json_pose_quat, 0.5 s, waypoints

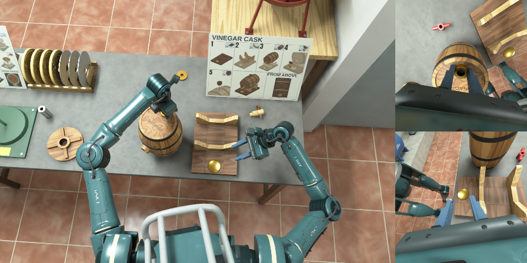R 449 -140 168, -17 69 -71, 97 25 0, 40. L 569 140 236, 0 0 -100, -71 -71 0, 29. Base. Camera 66 -12 1377, 35 2 -93, 5 -100 0
{"right": {"position": [0.449, -0.140, 0.168], "rotation": [0.302, -0.565, -0.731, -0.237], "gripper": 0.040}, "left": {"position": [0.569, 0.140, 0.236], "rotation": [0.001, -0.924, 0.383, 0.003], "gripper": 0.029}, "base": [0.000, 0.000, 0.000]}

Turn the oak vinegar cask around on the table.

{"right": {"position": [0.448, -0.140, 0.168]}, "left": {"position": [0.556, 0.132, 0.239], "rotation": [-0.003, -0.837, 0.547, 0.006], "gripper": 0.000}}
